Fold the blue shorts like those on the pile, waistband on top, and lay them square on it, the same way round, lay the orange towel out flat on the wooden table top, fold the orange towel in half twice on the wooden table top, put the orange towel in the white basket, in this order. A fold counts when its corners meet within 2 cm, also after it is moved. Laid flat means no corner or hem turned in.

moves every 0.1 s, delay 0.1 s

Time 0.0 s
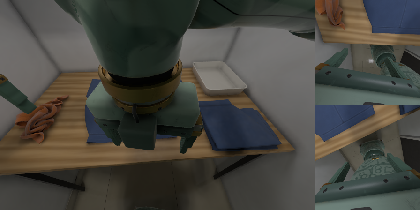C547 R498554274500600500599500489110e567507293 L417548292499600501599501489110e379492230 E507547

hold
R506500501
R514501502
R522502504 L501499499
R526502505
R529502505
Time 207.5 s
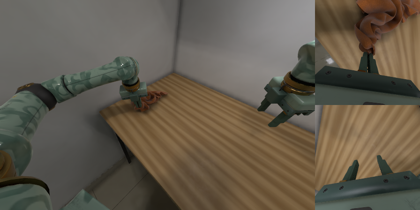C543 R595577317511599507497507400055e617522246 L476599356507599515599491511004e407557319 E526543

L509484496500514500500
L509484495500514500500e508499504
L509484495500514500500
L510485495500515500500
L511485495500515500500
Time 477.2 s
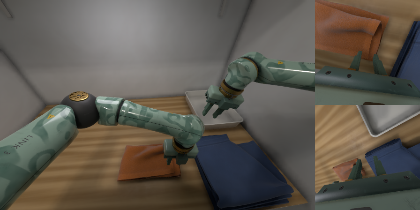C540 R555589338484598511597518486035e617527282 L517621303488599499599512507034e453550304 E500540

L498511497
L499510497500499499500
L499509498500499499500
L499508499
L500507500
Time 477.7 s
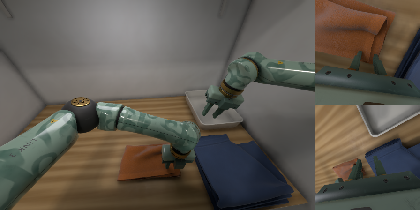C540 R555589338484598511597518486035e617527282 L516627302489599499599511508034e451554303 E500540

L500505500
L500503499500500500497
L500502499
L500502500
hold
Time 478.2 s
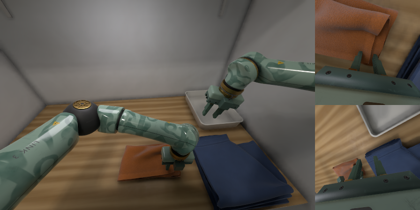C540 R555589338484598511597518486035e617527282 L516629302489599499599511508031e451556303 E500540

hold
hold
L499500499500500498497
L498500499501500496490
L497500500501500496495
L498500500500500497500
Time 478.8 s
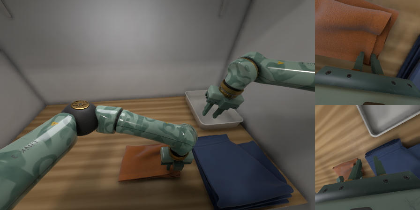C540 R555589338484598511597518486035e617527282 L515629302491600499599509508022e449556303 E500540

L498501499500500499497
L497501499500500500492
hold
L498500499500500500497
L497500499
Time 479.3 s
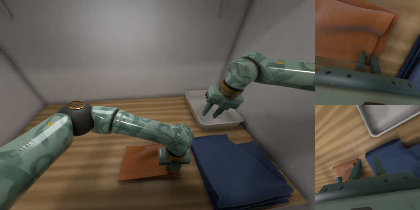C540 R555589338484598511597518486035e617527282 L514629302495600500600505508015e447557303 E500540

L497501499500500500497
hold
L498500500500500500497
L497500500
L497500499500499500504
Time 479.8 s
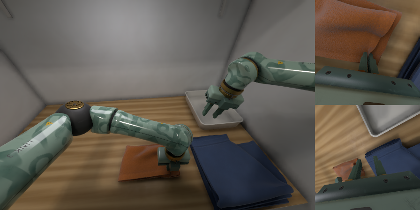C540 R555589338484598511597518486035e617527282 L513629302495600500600505508005e446557303 E500540

hold
hold
L500500500500501500495
hold
hold
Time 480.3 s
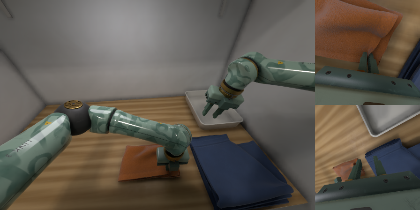C540 R555589338484598511597518486035e617527282 L512629302495600500599505509006e445556303 E500540

hold
hold
L500499499
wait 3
L500499500
L501497500
L502497499500500501500e503501500
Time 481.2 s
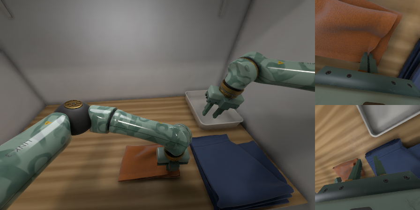C540 R555589338484598511597518486035e617527282 L513629302495600500600505508003e445556303 E500540

L502497499
L502496499500500502500
L503496500
L504498499500500501500
L503499499500500502500
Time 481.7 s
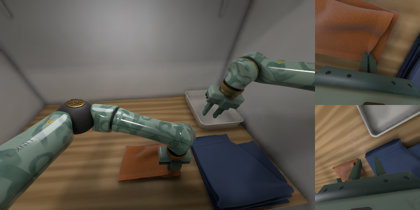C540 R555588337484598511597518486035e617527282 L514627301492600500599508508003e448555303 E500540

L503499499500500502500
L504499499500500502500
L505499499500500503500
L505500499
L504500499500500502500
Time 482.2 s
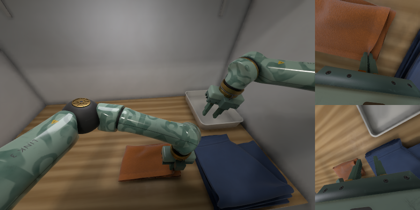C540 R555588337484598511597518486035e617527282 L516626301488599499599512508003e452554303 E500540

L502500499
L502501499500500501500
L503502499
L502502499
L501502499
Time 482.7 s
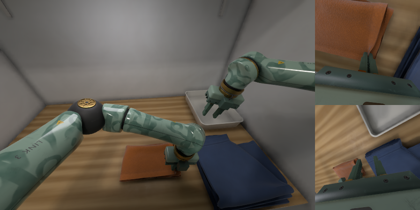C540 R555588337484598511597518486035e617527282 L518627301486599499599514508003e456554303 E500540

hold
hold
hold
L502499499500500500510
L503499499500500500515
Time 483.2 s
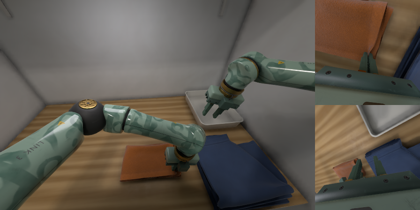C540 R555588337484598511597518486035e617527282 L518628301486599499599514508003e456555302 E500540

L504499500
L505498500500500500508
L505496500
L504495500500500500506
L503494500
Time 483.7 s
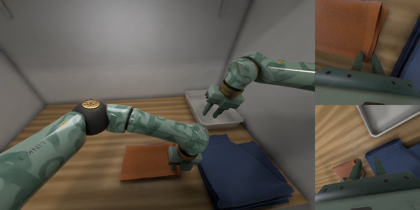C540 R555588337484598511597518486035e617527282 L521627301486599499599514508032e458554302 E500540

L503492500500500500503
L502489500
L501487499
L499486499
L498486500
